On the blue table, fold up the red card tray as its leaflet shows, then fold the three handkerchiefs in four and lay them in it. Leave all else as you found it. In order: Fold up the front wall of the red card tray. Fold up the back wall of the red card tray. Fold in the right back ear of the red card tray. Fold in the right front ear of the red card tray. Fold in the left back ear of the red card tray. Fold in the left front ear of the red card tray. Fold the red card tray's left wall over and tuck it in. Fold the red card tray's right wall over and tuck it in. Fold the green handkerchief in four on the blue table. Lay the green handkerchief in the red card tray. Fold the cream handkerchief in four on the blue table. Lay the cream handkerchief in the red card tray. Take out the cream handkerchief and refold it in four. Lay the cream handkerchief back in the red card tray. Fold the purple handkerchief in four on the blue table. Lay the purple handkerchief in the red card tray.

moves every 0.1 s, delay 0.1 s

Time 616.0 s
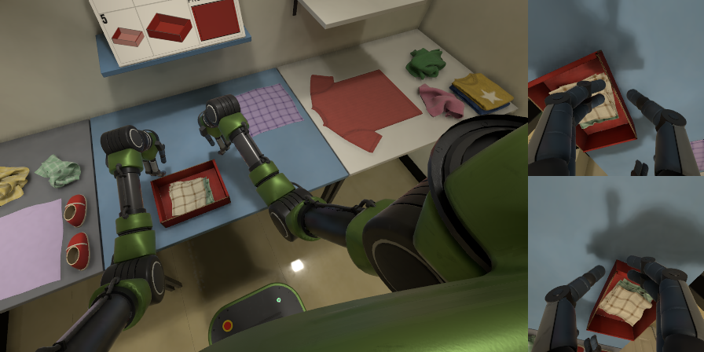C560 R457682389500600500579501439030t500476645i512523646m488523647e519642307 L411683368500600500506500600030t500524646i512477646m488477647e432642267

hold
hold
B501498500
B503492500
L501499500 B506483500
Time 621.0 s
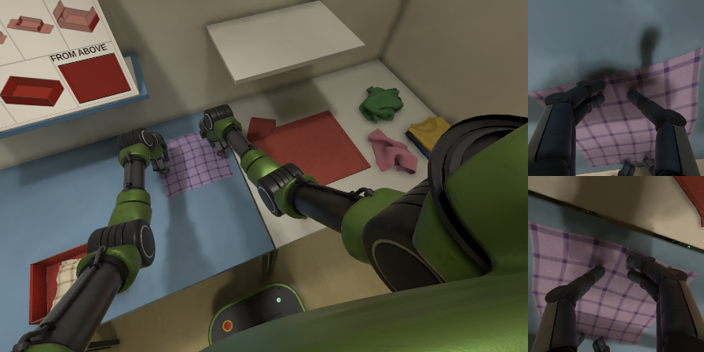C560 R452704402500600500571500430030t500476645i512523646m488523647e512632318 L405704383500600500496500600030t500524646i512477646m488477647e428629283

R501503499 L500502499
hold
hold
hold
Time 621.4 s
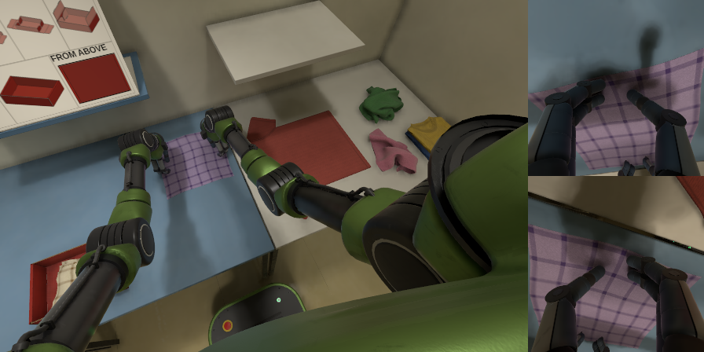C560 R452705403500600500571500430030t500476645i512523646m488523647e512632319 L405705383500600500496500600030t500524646i512477646m488477647e428629284

hold
R501500499 L501500499
R501501499 L501502499
R501502499 L501503499
R500503499 L501504498
hold
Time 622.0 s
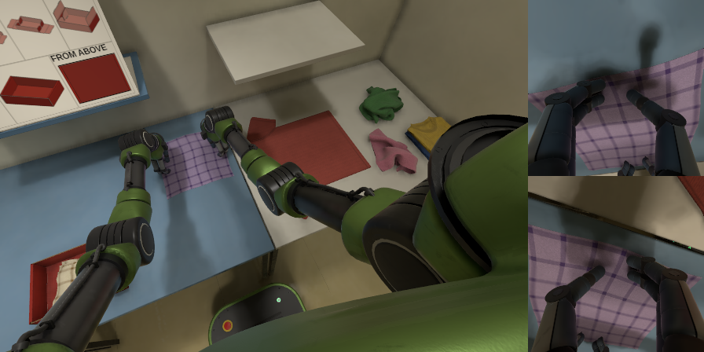C560 R452705403500600500571500430030t500476645i512523646m488523647e511632319 L404705383500600500496500600030t500524645i512477646m488477647e428629284

hold
Lt500501500
hold
Rm500499500
hold
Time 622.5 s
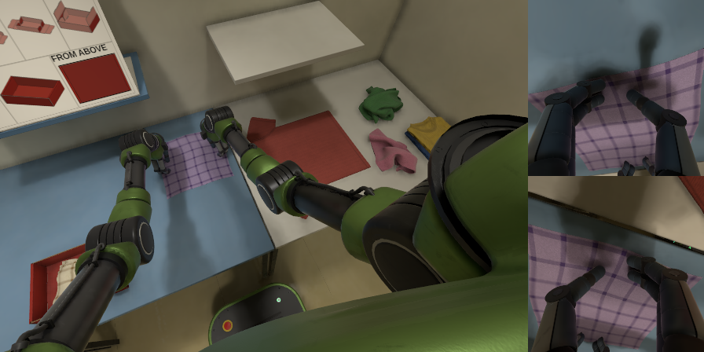C560 R452705403500600500571500430030t500476645i512523646m488523646e511631320 L404705384500600500496500600030t500524645i512477646m488477646e427628285

Ri500500501 Li500499501
Rt500503500i500497500m500496500 Lt500497500i500503500m500504500
Rt500504500i500496500 L501503498t500496500i500504500m500505500
Ri500495500m500496500 Li500505500
Rt500504500i500496500m500496500 Lt500496500i500504500m500504500
Rt500504500i500496500m500496500 Lt500496500i500504500m500504500
Rt500504500i500496500m500496500 Lt500496500i500504500m500504500
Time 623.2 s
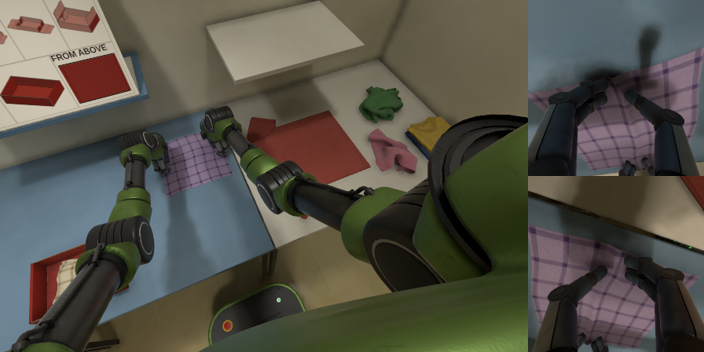C560 R452705403500600501571500430022t500480645i512519646m488519646e511631320 L404705384500600500496500600022t500520645i512482646m488481646e427629285

R502503498t500504500i500496500m500496500 Lt500496500i500504500m500504500
Rt500504500i500496500m500496500 Lt500496500i500504500m500504500
Rt500504500i500496500m500496500 L500504497t500496500i500504500m500504500
Rt500504500i500496500m500496500 Lt500496500i500504500m500504500
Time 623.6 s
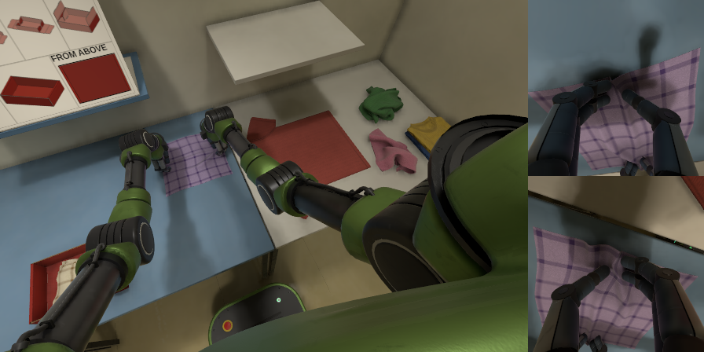C560 R452705403500600501571501430013t500484645i512514646m488514646e511631320 L405705384500600501496499600013t500516645i512487646m488486646e427629285

R502504498t500504500i500496500m500496500 Lt500501500i500504500m500505500
Rt500505500i500496500m500496500 Lt500501500i500504500
Rt500499500i500496500m500496500 L500503497i500504500m500505500
Rt500499500i500496500m500496500 Li500504500m500504500
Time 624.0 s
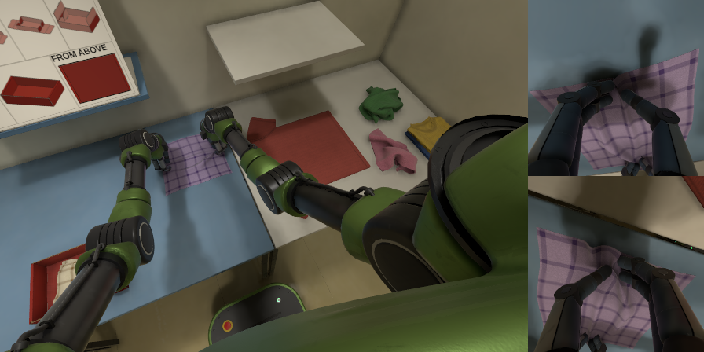C560 R452705404500600501571501430006t500487645i512510646m488510646e511631320 L405705384500600500496500600009t500516645i512491646m488489646e427629285

Ri500496500m500496500 Li500504500m500504500
Ri500496500m500496500 L500504498i500504500m500504500
Ri500496501m500496501 Li500504500m500504500
R502503498i500496500m500496500 L500503497i500504500m500504500
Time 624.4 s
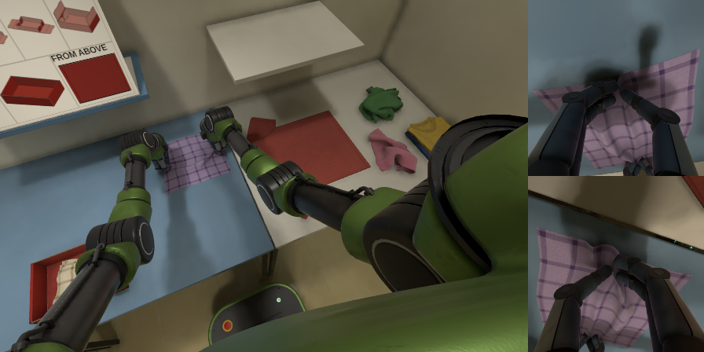C560 R452705403500600501571501430002t500486645i512505646m488505646e511631320 L404705384500600500496500600004t500516645i512496646m488495646e427628285

Ri500496500m500496500 Lt500501501i500504501m500504501
Rt500505498i500497498m500497498 Lt500497499i500501499m500502499
Rt500515494i500490495m500490495 L500504498t500486494i500509495m500509495
Rt500524488i500484491m500484491 Lt500477489i500515491m500516491
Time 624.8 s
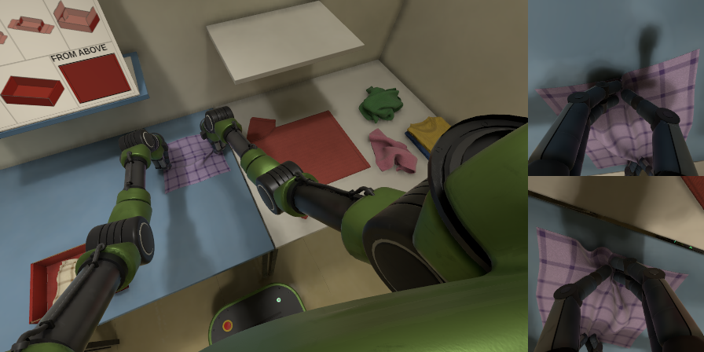C560 R452705403500600501571501430000t500486645i512501646m488502646e511631320 L404705384500600500496500600000t500516645i512499646m488498646e427629285

R502503498t500524487i500483490m500483490 Lt500477488i500517491m500516491
hold
hold
R503503499
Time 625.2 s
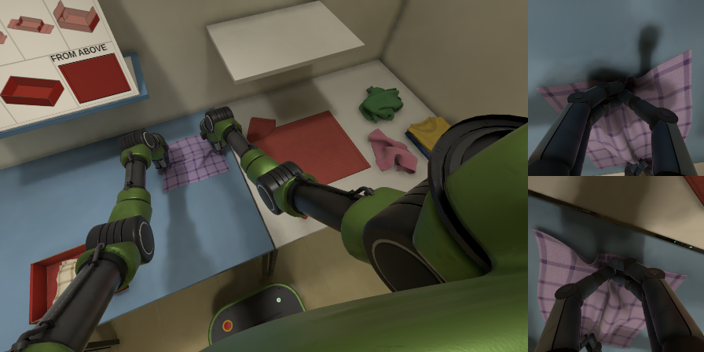C560 R452706403500600501571501430000t500489644i512500645m488500645e511631319 L405706384500600500496500600000t500511643i512501645m488502644e427628285

R503504499 L500503497
hold
hold
L499504497
hold
hold
hold
L500503497
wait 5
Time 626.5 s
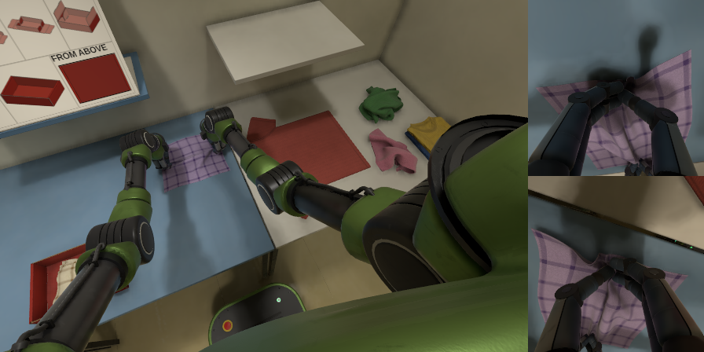C560 R452706403500600501571501430000t500489644i512500645m488500645e511631320 L405706384500600500496500600000t500511643i512501645m488502644e427628285

R503501498499500499500 L500501496
R503499497 L501499495
R504495495499499499500 L502495493
R504490492 L503490491
R505485490499499500500 L504485488
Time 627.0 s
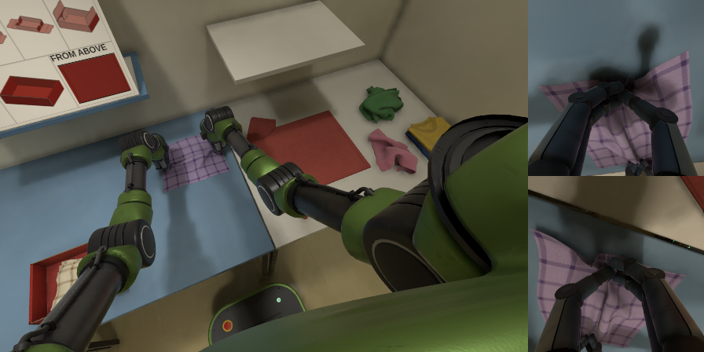C560 R452705402500600500572500430000t500489644i512500645m488500645e512632318 L406705382501600500496500600000t500511643i512501645m488502644e428630283

R506483488500498500500 L505483485500501501500
R507484486 L506483484
R507484486500498500500 L506484484499502500500
R507484486 L506484485
